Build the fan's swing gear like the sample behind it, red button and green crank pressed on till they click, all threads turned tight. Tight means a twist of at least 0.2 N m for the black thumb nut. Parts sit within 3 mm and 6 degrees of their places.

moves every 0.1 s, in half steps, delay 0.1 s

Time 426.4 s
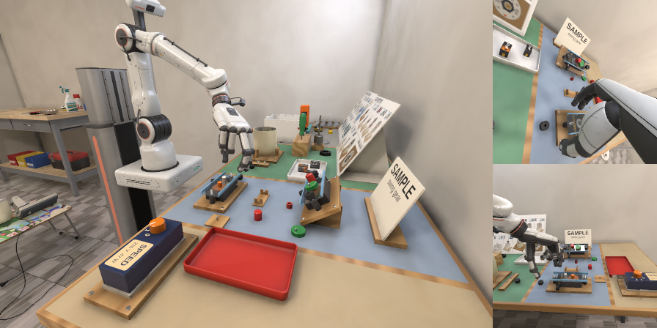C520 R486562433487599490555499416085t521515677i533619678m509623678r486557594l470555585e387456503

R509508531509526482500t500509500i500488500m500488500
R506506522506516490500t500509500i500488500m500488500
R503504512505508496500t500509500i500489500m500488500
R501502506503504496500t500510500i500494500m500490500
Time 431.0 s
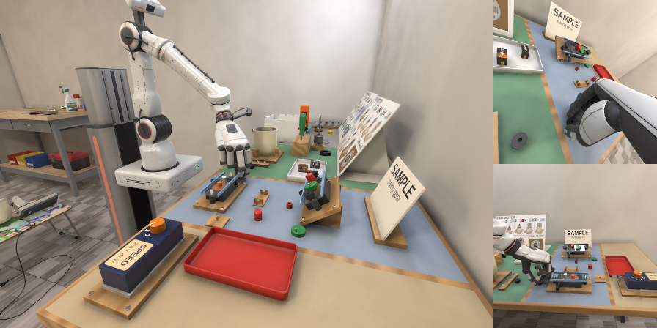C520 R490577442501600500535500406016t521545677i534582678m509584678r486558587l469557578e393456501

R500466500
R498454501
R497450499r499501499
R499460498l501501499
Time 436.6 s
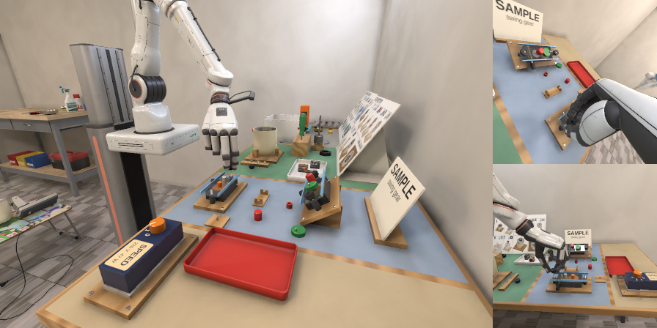C520 R483561425501600500508500400016t522545677i533582678m509583678r486560582l469558575e417417488

R498518501
R498512501
R497508499
R497506499
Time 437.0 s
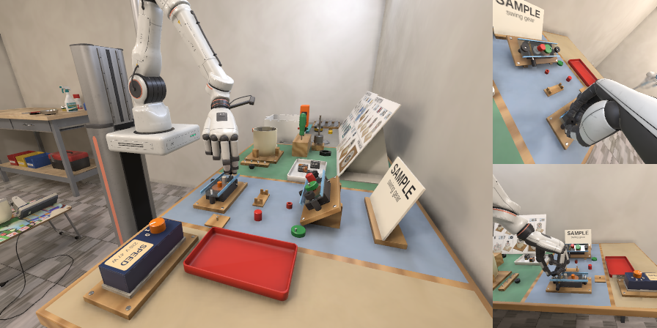C520 R483565425501600500508500400016t522545677i533582678m509583678r486560582l469558575e420418487

hold
Rt500507498
R498500501t500508498
Rt500509497r500501499l501501499
Ri499496499r500501498l500501498
hold
Rr500501498
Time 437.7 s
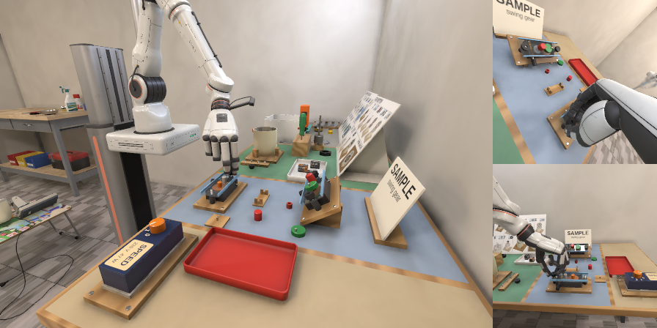C520 R483566425501600500508500400015t522545676i533582678m509582677r486560581l469559573e421418486

hold
hold
R499500498500546500500t500512497i499494498m500495498
R499500498500590500500t500516496i499493498m500494498
R501500502501606502500t501517496
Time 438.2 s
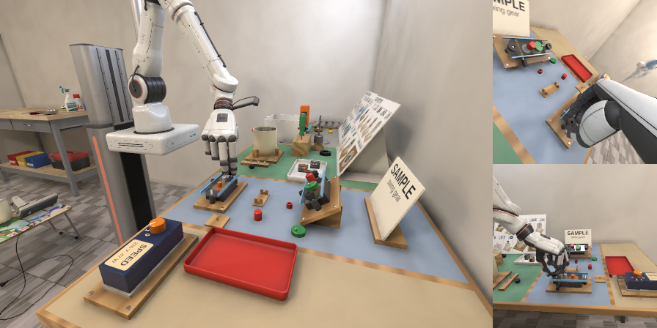C520 R483566425501600500485500401015t521545676i533581678m509581677r486561580l469559573e423419486

R500500500501606502500t503517496i499494498
R500500500501606502500
R500500500503606501500
R502500499502606499500
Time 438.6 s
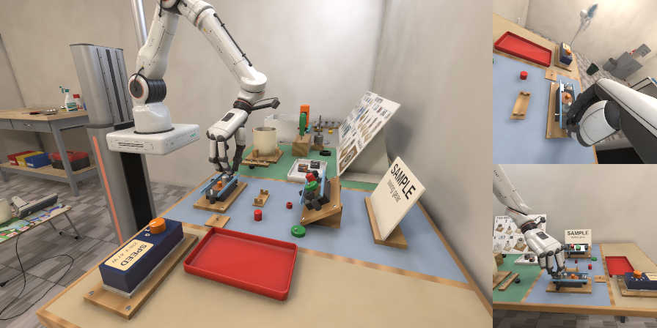C520 R483566425501600499419500441014t520546677i534581678m509582678r486561580l469559573e438427481

R501500497502606499500
R501500497502606499500
R501500497502606499500t505514496i498492497m500493497
R501500497502606499500
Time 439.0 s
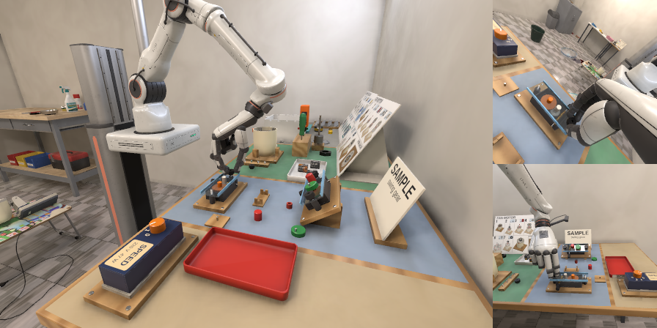C520 R483566425500600499401500517013t520547676i534581678m509583678r486561580l469559573e447437470

R499500498503606496500t503510497i499494498m500494498
R498500496503606496500t500504499i500498499m500498499
R498500496501592497500t499500500i500501500m500501500
R500498496501516497500t499499500m500502500
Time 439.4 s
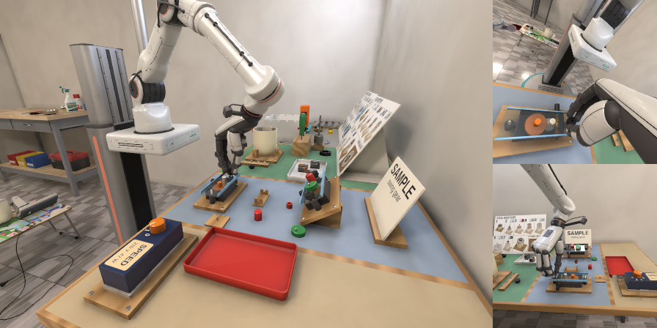C520 R483566425499600499442500581015t520547676i534582678m509584678r486561580l469559573e445442458

R501496497501438497500t500498500i499502500m500502500
R502496499499400498500t500497500i500502500m500501500
R500498500499392498500t500494500i500506500m500505500r500499502l500499502
R500498500500392500500t501494500i500506499r500498506l501498505
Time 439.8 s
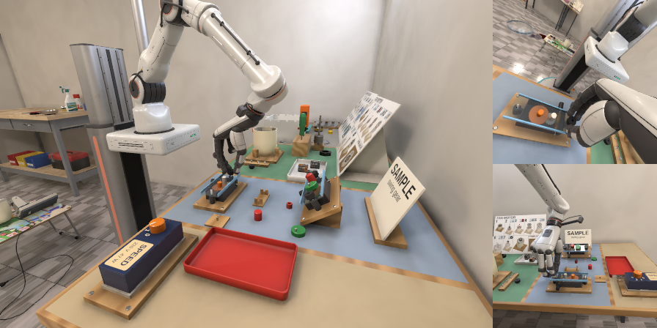C520 R484566425501600500413501550019t520546676i534586678m509587678r486561580l469559573e446441461

R500498500498394501500m500505500r500498505
R501498502496394502500i500501500m500501500r500496506l502497505
R500496504496394502500t501501500r500497505l501497505
R499498503498392501500t501503500i499500500m500499499r500499508l501499507
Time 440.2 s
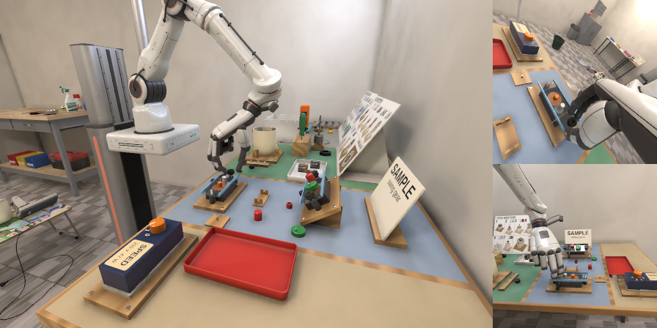C520 R484566425501600500404501473030t521540676i534591678m509591678r486557587l470556579e445434473

R499498503498394501500t501508499i499498499m500496499r500501503l500501502
R499498503498394501500t500502500i500497500m500498500r500501504l500501503
R498498501497394499500t500503500i500496500m500496500
R496498502497396499500t500498501m500496501
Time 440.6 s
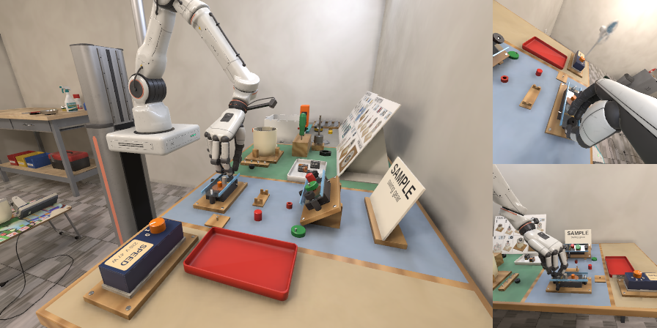C520 R484566425500600500452500412023t522544676i534588678m509588678r486557593l470555584e435425483

R495500504499410498500i500495500m500495500
R497500504499482498500m500495500
R500500500499560498500i500496500m500495500
R504500500500598500500i500501500m500495500
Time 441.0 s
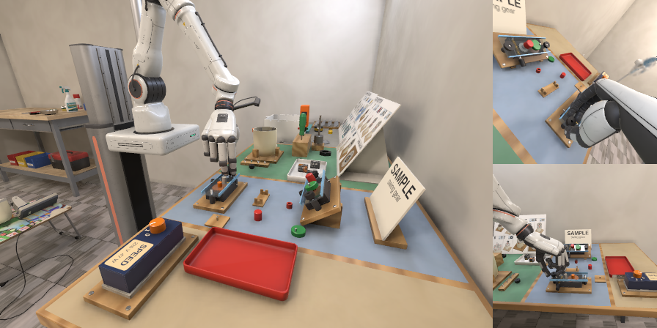C520 R483566425501600500484500401020t522542677i534584678m509583678r486557594l469555585e424420486

R503500501501606502500t500507498i500498499m500498498r500500499l501500499
R502500504501606502500t500513497i499496499m499495497r500500496l501500496
R503500501501608502500t501517496i499493498m499493496
R502500499502606499500t502514496r500500496l501501496
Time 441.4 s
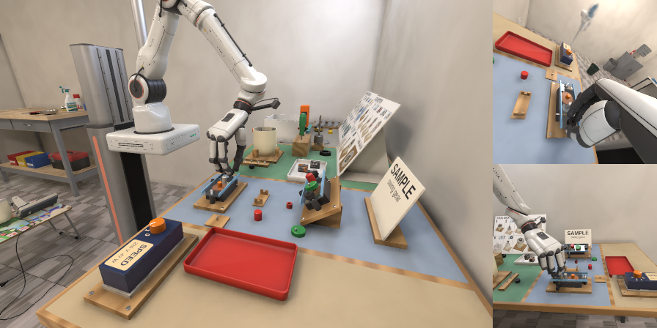C520 R483566425501600499419500441016t521546676i534582678m509584678r486557592l470555583e439427481

R501500497502606499500t502514496i499493498m500490496r500500496l501501496
R501500497502606499500r500500496
R501500497502606499500t501512497r500501496l500501497
R501498497501606497500m499490496r500501496l500501497
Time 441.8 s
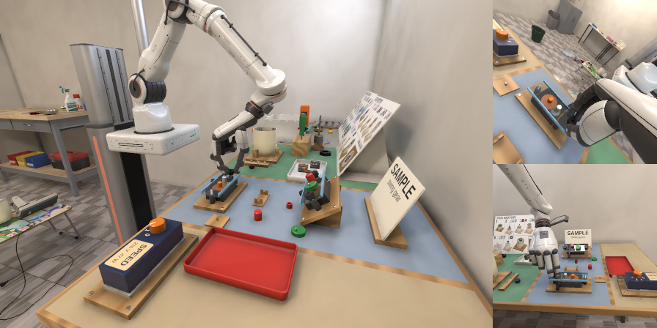C520 R483566425500600499401500516014t522548676i534582678m509584678r486557587l470556578e448437470

R501498497501606497500t501509498i499495498m499492497l500500498
R500498496503606496500t500503499i500498499m500497499r500499501l501499500
R500498496503592496500t500499500i500501500m500501500l500499502
R501496497501518497500t500498500i500501500m500501500
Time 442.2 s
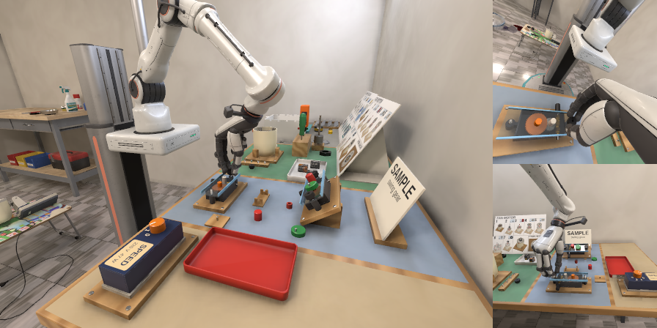C520 R483566425499600499442500581015t522547676i534583678m509585679r487557585l470556576e445442458

R502494499500440496500t500498500i499502500m500501500r500500501l500500501
R501496502501402497500t500497500i500502500m500501499
R500496500500394500500t500497500i499502499m501503499
R500498500498390501500t500498500m501503499
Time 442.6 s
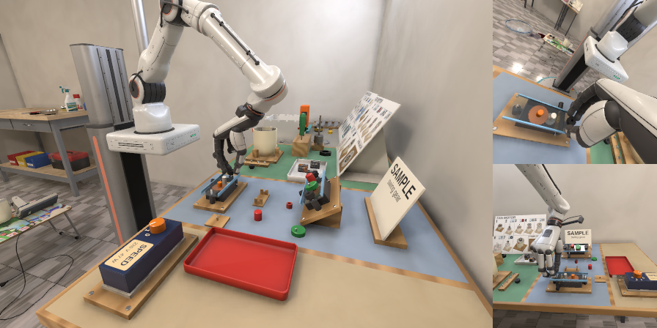C520 R483566425501600501414501551020t522545676i534586678m509587679r487557586l470556578e446441461

R501498502498392501500i500501500
R499498503498394501500
R499498503498394501500
R499498503498392501500m499499500
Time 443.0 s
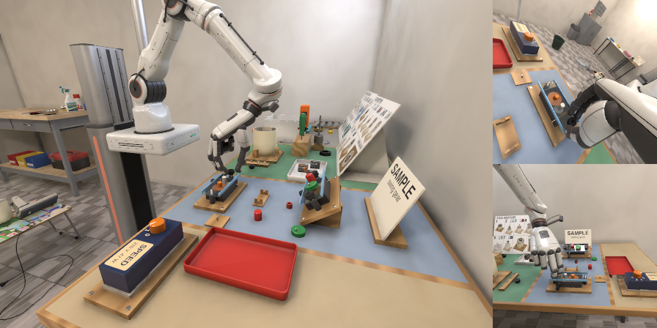C520 R484566425501600501404501474023t522544676i534587678m510590678r487557586l470556578e445434473

R499498503498392501500t499501501i500498500m499497500r499500508l501499507
R499498503497394499500t499504500i500495500m499495500
R498498501497394499500m500495500
R496498502497394499500t500502500i499495500m500495500
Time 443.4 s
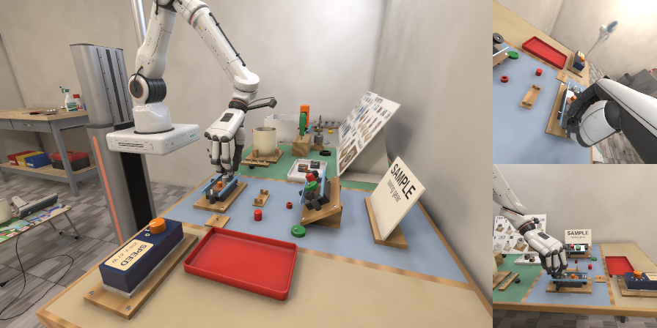C520 R484566425500600501452501412019t521545677i534584678m509586678r486557593l470555584e435425483

R495500503497402499500t499500500i499495500m500495500
R494502505499440498500t499501500i500495500m500500499
R495502504500478500500t499506498i500499499m500499499r500500499
R499500503500496500500t501511497i499496498m500496498r500501497l500501497
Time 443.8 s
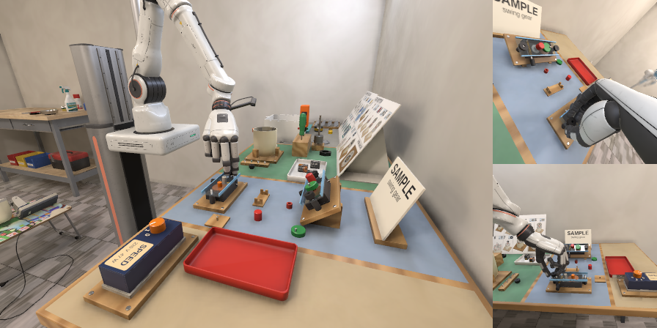C520 R483566426500600500507500400017t521544677i534581679m509584678r486557594l470555585e422419486

Rt501515496i498493497m499493498r500500496l501500496
R498498501499508498500t501510498i498494498m499494498r500500496l501501496
R499498498499544498500r500500496l501501496
R501498497500584500500m500495498r500500496l501501496
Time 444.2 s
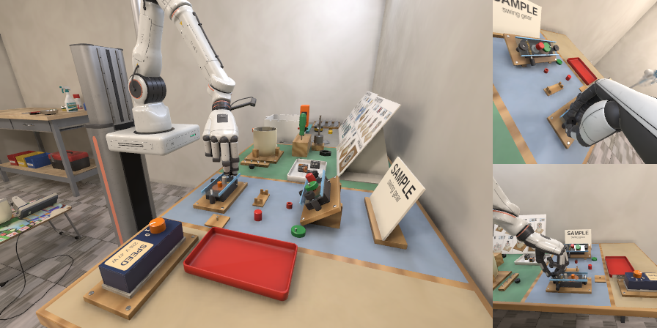C520 R483566426501600500501500400014t521546677i534582678m508582678r486557590l470556581e422419486

R502498499501602502500t501512497i499494498r500501496
R501498502501606502500t501514496i499494498m500495498r500501496l500501497
R502498499500606500500t502515495i499493497m500494497r500501496l500501497
R502498499502606499500r500501496l500501497
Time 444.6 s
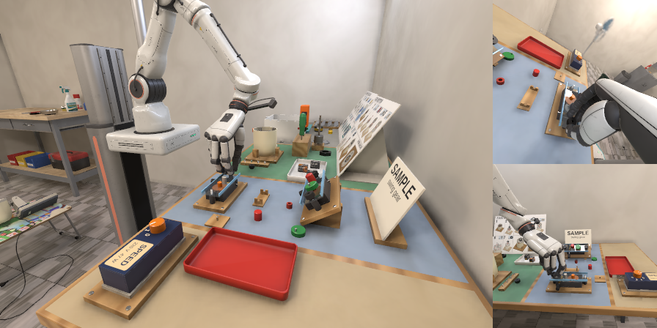C520 R483566426501600499432500427014t521547677i534581678m509583678r486558585l470557576e435425483

R501498497503604501500m500493497r499501496l500501497
R501498497503606501500
R501498497502606499500r499502498l500501498
R500498496501606497500
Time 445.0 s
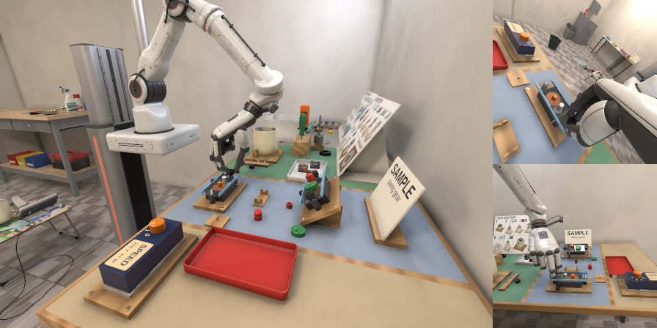C520 R483566426500600499400500497013t521548676i534582678m509583678r486558581l469559573e447435473

R500496496501604497500
R500496496501604497500t502509497i498494498m500494497r500501499
R500498496501606497500t500503499i499498499m500498499r500500499
R498496496501592497500t500499500i500501500m500501500r500499500
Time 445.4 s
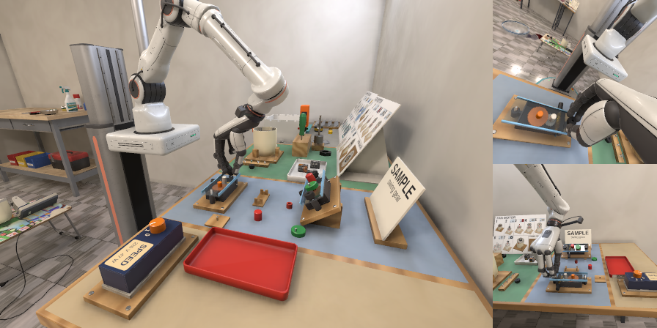C520 R483566425499600499427500569014t521548676i534582678m509583678r486560580l469559572e447442461

R500494496502518495500i500501500m500501500
R501492497502438495500t500498500i500501500m500501500l500500501
R500494500499400498500t500497500i500501500m500501500
R500496500498394501500t500496500i500502499m500503499
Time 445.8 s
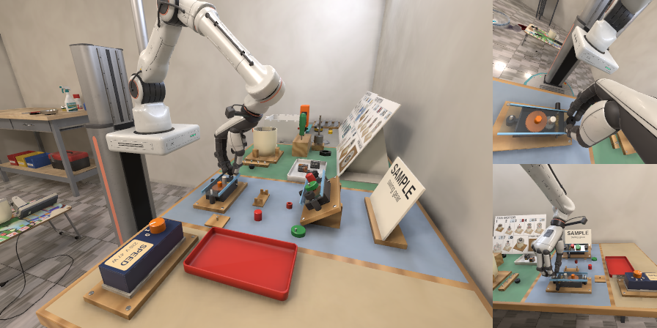C520 R484566425501600500425501566018t521546676i535586679m509586678r486559580l469559572e445442458

R499498498498394501500t500498500m500503499
R499498498498392501500i500502499m500502499
R498498501498392501500t500501500m500501500r500500501
R499498503498394501500i500501500
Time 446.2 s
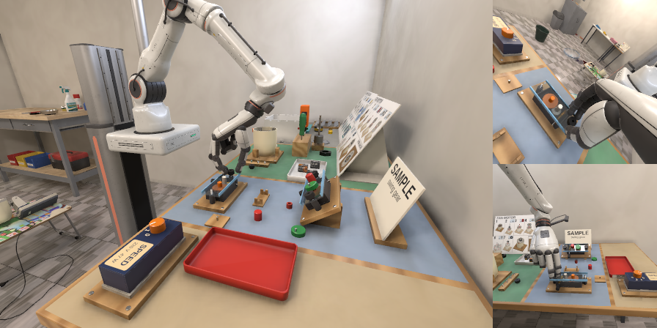C520 R484566425501600501400501493023t521544676i535588677m509589677r486559580l468559573e447437470

R499498503498394501500
R496498502498392501500t500500501i499499501m500498501r500498513l502496512
R496498502497394499500t500502501i499497501m500496501
R498498501497394499500t500503500i499496500m500495500
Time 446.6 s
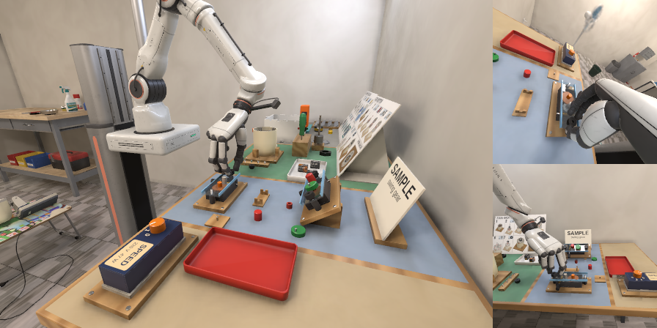C520 R483566425500600501436501423023t521544676i534588678m509588678r486557587l470556579e438427481

R498498501497394499500t500505500i500494500m500494500
R495500503497408499500t500500499i500494500m500494500
R495500503499482498500t499500500m500500499
R496500502499562498500i500494500m500501499
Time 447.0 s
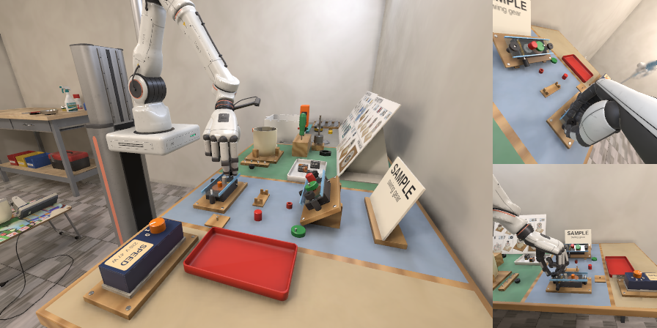C520 R483566425500600500497500400017t523544677i534582679m509583679r486557594l470555585e424419486

R501502502500600500500t500506499i499497499m500497499l500500499
R501502502501606502500t502512497i499496498m500493498r500501497l500501497
R498502501501606502500t501516496i498494497m499489497r500500496l501500496
R498500501503606501500t501515496i498492497m499489496r500500496l501501496
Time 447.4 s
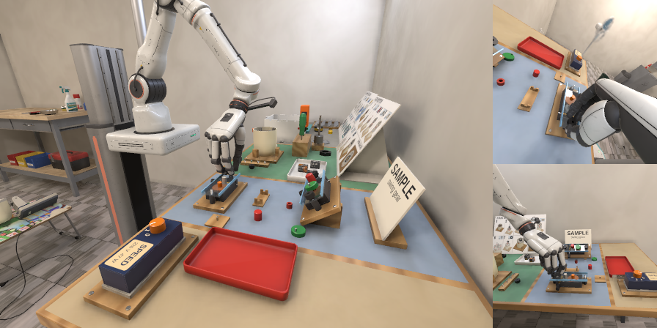C520 R484566425501600499432500427015t522546676i534581678m509584679r486557592l470556583e435425483

R500500500503606501500r500500496l501501496
R500502500502604499500t500513496r500500496l501501496
R500500500502606499500r500501496
R500500500502606499500r500501496l500501497
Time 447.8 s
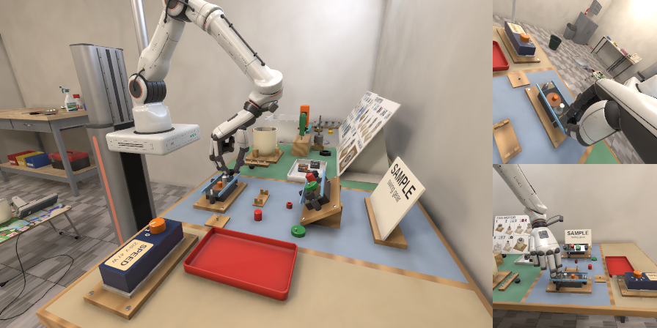C520 R483566425500600499400500497014t522548676i534581678m509584679r486557587l470557578e446435473

R502500499501606497500m499489495r500501496l500501497
R501500497501606497500t499509498i499494498m500491497l500500498
R501500497503606496500t499503499i499498499m500497499r500500501l501499501
R501500497502590495500t500499500i500501500m500501500
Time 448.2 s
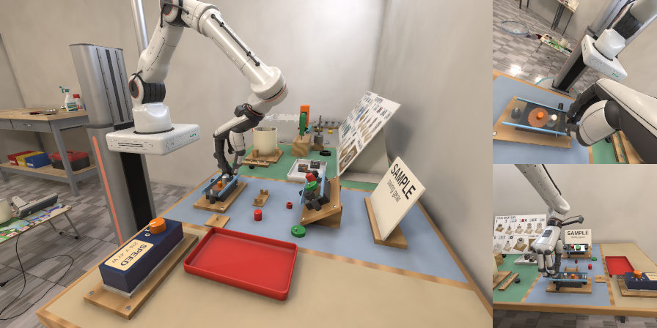C520 R483566425499600499428500570014t523547676i534581678m509584679r486558583l470557575e447442461

R501498497500516496500t500499500m500501500r500500503
R502496499501438497500t500498500i500501500m500501500r500500501l500500501
R503496501499400498500t500497500i499501500m500502500
R502496499499394498500t499494500i499505499m500506499r500500502l500500502
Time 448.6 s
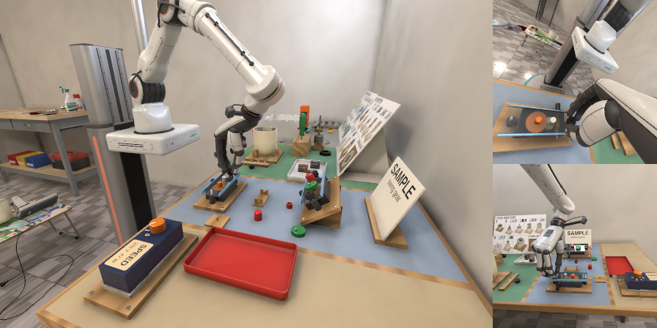C520 R483566425501600500425500566019t523546676i535585679m509586679r486558585l470557577e445442458

R500498500498392501500i499507499m500505499r500500503l500500502
R498498501498392501500t499497500m500502499r499499506l500500504
R498498501498392501500t499501500i500503500r499499506l500500504
R497498499498392501500t499502500i500499500r500500503
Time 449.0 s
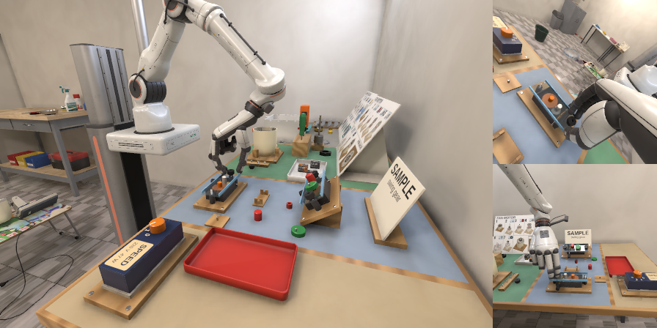C520 R484566425501600501400501493029t522541676i534592678m509591678r486557590l469556580e447436470

R498498501498394501500r500500502l500500502
R498496501498394501500t500503500i500497500m500497500r500500502l501499503
R498496501497394499500t500504500i500495500m500495500l501499502
R497498499497392499500t500504500i500495500m500495500
